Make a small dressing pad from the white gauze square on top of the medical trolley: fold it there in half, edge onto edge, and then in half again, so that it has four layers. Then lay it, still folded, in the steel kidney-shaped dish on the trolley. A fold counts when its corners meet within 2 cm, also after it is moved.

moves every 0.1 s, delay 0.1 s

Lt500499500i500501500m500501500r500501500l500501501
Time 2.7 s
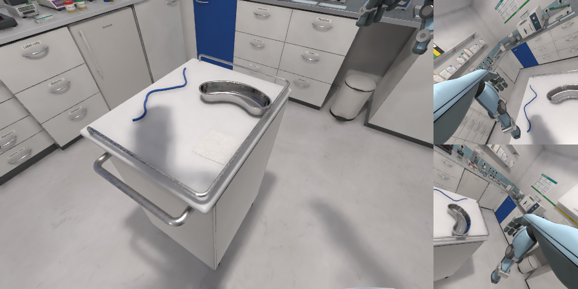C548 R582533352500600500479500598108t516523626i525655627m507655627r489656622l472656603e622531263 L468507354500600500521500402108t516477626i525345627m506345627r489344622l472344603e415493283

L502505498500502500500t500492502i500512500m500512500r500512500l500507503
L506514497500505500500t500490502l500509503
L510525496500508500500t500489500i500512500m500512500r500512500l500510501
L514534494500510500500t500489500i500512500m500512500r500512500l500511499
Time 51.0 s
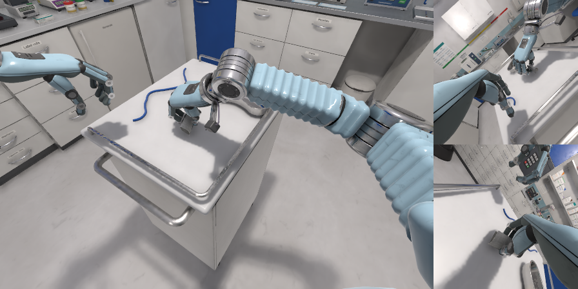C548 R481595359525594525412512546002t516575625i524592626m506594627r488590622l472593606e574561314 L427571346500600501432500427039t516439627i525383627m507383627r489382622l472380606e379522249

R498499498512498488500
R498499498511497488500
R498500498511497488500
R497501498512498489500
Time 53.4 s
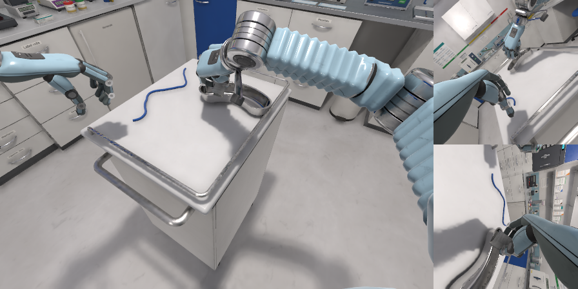C548 R508578383548576544420517558002t516575625i524592627m507594627r488590622l472593606e584548313 L427571346500600501432500427039t516439627i525383627m507383627r489382622l472380606e379522249

R540502527498506505500
R537505524499505504500
R529509518
R520511512
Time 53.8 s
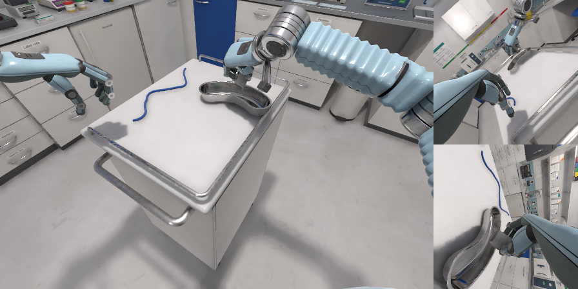C548 R524580393546580539423514563002t516575625i525592627m507594627r488590622l472593606e591548308 L427571346500600501432500427039t516439627i525383627m507383627r489382622l472380606e379522249

R509507506500500500500
hold
hold
hold
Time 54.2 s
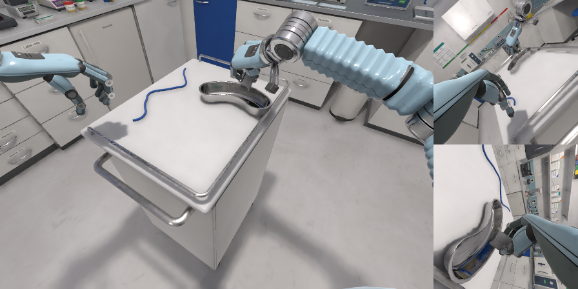C548 R526582394546580539423514562002t516575625i524592627m507594627r488590622l472593606e592548307 L427571346500600501432500427039t516439627i525383627m507383627r489382622l472380606e379522249

hold
R501505500501493501500
R502509500502486502500
R504511500502483503500
R503511500502483503500
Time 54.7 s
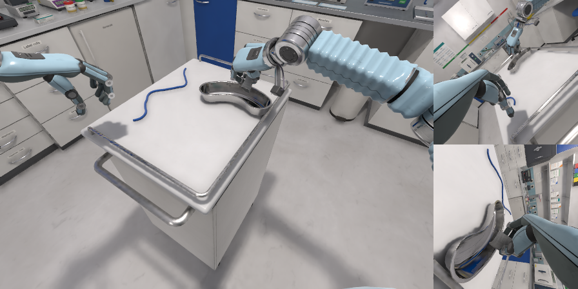C548 R526585395539580546415511552002t516575625i525592627m507594627r488590622l472593606e596549304 L427571346500600501432500427039t516439627i525383627m507383627r489382622l472380606e379522249

R503514501502486502500
R500517501502490502500
R493518502501494501500
R486515504
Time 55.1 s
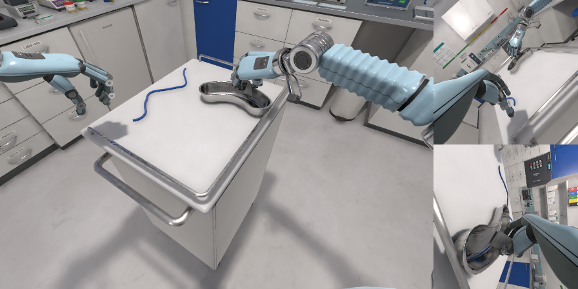C548 R526591396526580554407507535002t516575625i525592627m507594627r488590622l472593606e596552303 L427571346500600501432500427039t516439627i525383627m507383627r489382622l472380606e379522249

R483511505
R484507505
R491503503500500500500
R497500500
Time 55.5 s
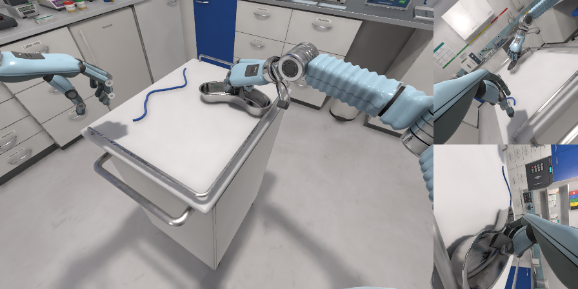C548 R520596398526580554406507534002t516575625i525592627m507594627r488590622l472593606e592555306 L427571346500600501432500427039t516439627i525383627m507383627r489382622l472380606e379522249

hold
hold
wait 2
R499500500500499500500t501503500i500499500m500500499r500502500l500501500
R498500501t500499502i500507500m500507500r500511501l499510501
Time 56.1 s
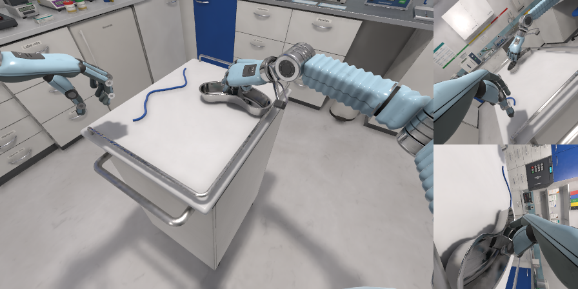C548 R519596398526580554406507534002t516575625i525592627m507594627r488590622l472593606e591555306 L427571346500600501432500427039t516439627i525383627m507383627r489382622l472380606e379522249

R498499501t500494502i500516500m500515500r500515501l500515501
R498499501500499500500t500488501i500518500m500516500r500519500l500519500
R498499501t500490500r500514499l500514499
R497500501500499500500t500496500r500510499l501508499
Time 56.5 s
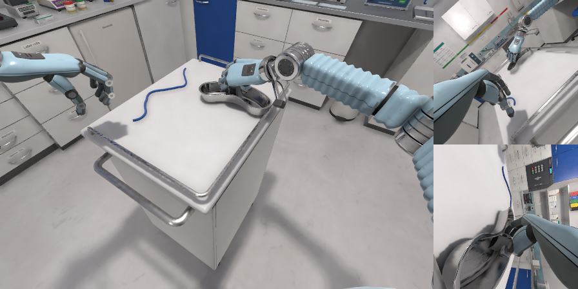C548 R518596398525580555406507532025t516568627i525609627m507609627r488607623l472610607e590555307 L427571346500600501432500427039t516439627i525383627m507383627r489382622l472380606e379522249

R497500501
R498499501500499500500
R498499501t500501499
R498499501500499500500t500502497r500499500
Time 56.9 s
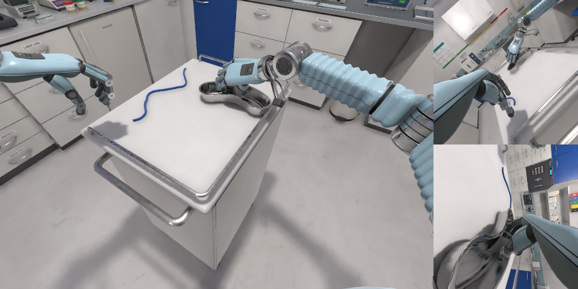C548 R517595399524580555405507531031t516564628i525612627m507612627r488614622l473615607e589555308 L427571346500600501432500427039t516439627i525383627m507383627r489382622l472380606e379522249

hold
hold
hold
Rt500499500
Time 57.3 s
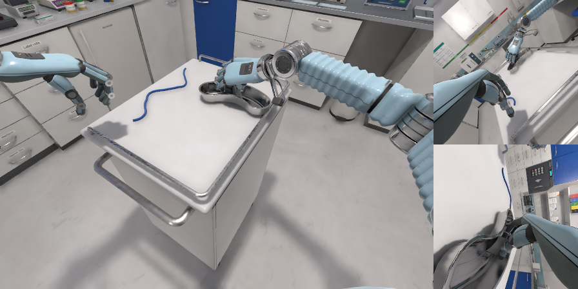C548 R517595399524580555405507531028t516567626i525612627m507612627r488613622l473615607e589555308 L427571346500600501432500427039t516439627i525383627m507383627r489382622l472380606e379522249

R499500500500499500500
R496500500500496502500
R492500501501492504500
R491501502501490505500
R490500503501490505500
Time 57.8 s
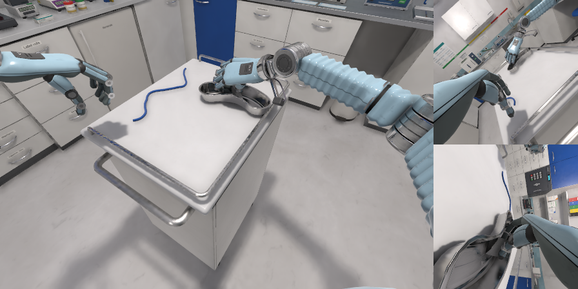C548 R514596400516580558403503522029t516566626i525612627m507612627r488613622l473615607e587557308 L427571346500600501432500427039t516439627i525383627m507383627r489382622l472380606e379522249

R490500502501490504500
R490499501500489504500
R491499501499489504500
R491497502499490503500
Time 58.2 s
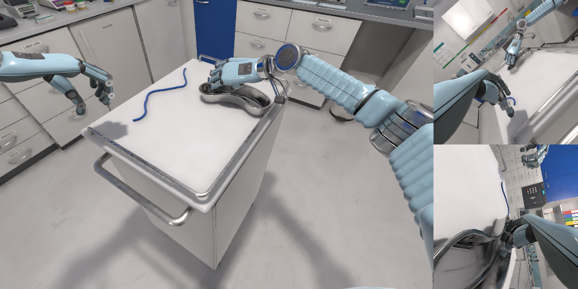C548 R509596401501581559400497506029t516566626i525612627m507612627r488613622l473615607e581561311 L427571346500600501432500427039t516439627i525383627m507383627r489382622l472380606e379522249

R493493501499495501500
R494489500498499500500
R497487500498501499500
R498488500498502498500e501487504
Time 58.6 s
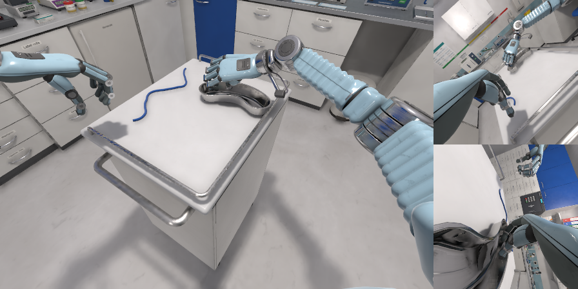C548 R505592401496582557400495500029t516566626i525612627m507612627r488613622l473615607e578559313 L427571346500600501432500427039t516439627i525383627m507383627r489382622l472380606e379522249

R499491500
hold
hold
hold
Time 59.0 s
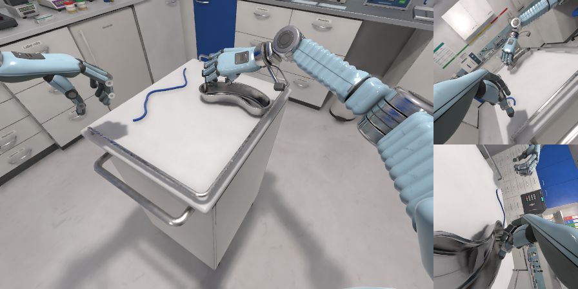C548 R505590401498583556400497501029t516566626i525612627m507612627r488613622l473615607e579556313 L427571346500600501432500427039t516439627i525383627m507383627r489382622l472380606e379522249

R500494500497501500500
R500487500494503500500
R500479500490505500500
R501475499488506499500
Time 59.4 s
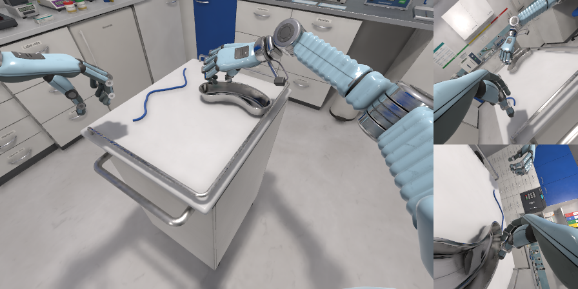C548 R505585401500587549400497506029t516566626i525612627m507612627r488613622l473615607e577552315 L427571346500600501432500427039t516439627i525383627m507383627r489382622l472380606e379522249

R501475496487507500500
R502479494487508502500
R503482492487509503500
R504483490486509503500
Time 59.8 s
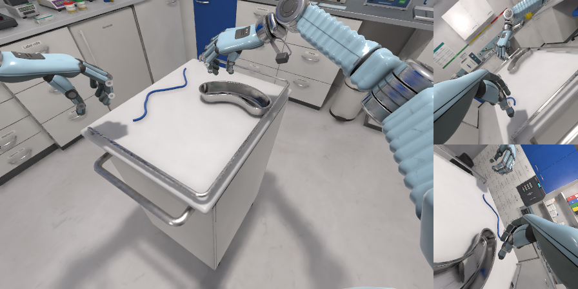C548 R506576398503595530402497518029t516566626i525612627m507612627r488613622l473615607e577545317 L427571346500600501432500427039t516439627i525383627m507383627r489382622l472380606e379522249

R504483489487509503500
R504484489487509503500
R504485489488509502500
R503486490489508502500e506487498
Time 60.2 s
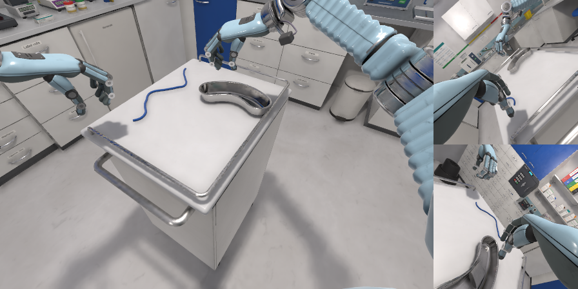C548 R508569392502599511405498532029t516566626i525612627m507612627r488613622l473615607e580540316 L427571346500600501432500427039t516439627i525383627m507383627r489382622l472380606e379522249

R504489492490507502500
R503491494493505502500
R502496496496502501500
hold
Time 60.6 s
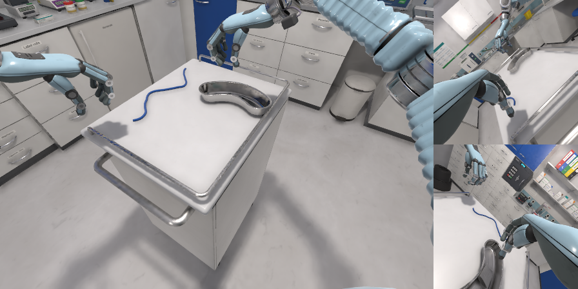C548 R509565389500600500408500539029t516566626i525612627m507612627r488613622l473615607e581537316 L427571346500600501432500427039t516439627i525383627m507383627r489382622l472380606e379522249

hold
hold
hold
hold
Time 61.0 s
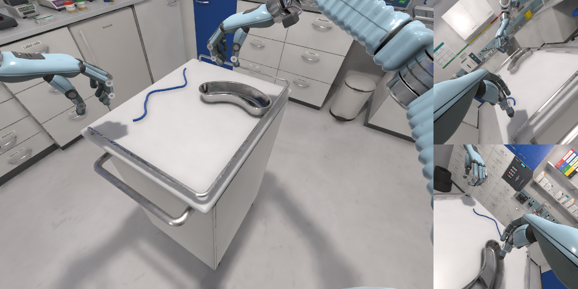C548 R509566389500600499408500539029t516566626i525612627m507612627r488613622l473615607e581537316 L427571346500600501432500427039t516439627i525383627m507383627r489382622l472380606e379522249

hold
hold
hold
hold
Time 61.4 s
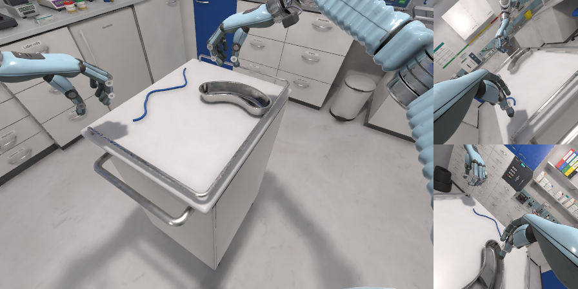C548 R509566389500600499408500539029t516566626i525612627m507612627r488613622l473615607e581537316 L427571346500600501432500427039t516439627i525383627m507383627r489382622l472380606e379522249

done
